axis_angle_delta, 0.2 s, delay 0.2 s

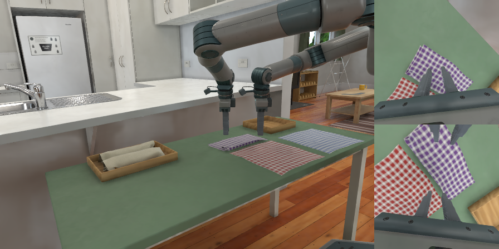R 531 119 65, 9 -9 -99, 71 -69 12, 32. L 640 233 66, 9 -9 -99, 71 -69 12, 30. Base. Camera -260 1013 413, 82 -51 -25, -54 -84 -5

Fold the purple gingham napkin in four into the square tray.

right position: 0.8 2.4 -0.3; rotation: 0.18 0.12 -0.98 18.3
left position: 2.2 -2.5 -0.3; rotation: 0.17 0.11 -0.98 18.7
base: 0.0 0.0 0.0
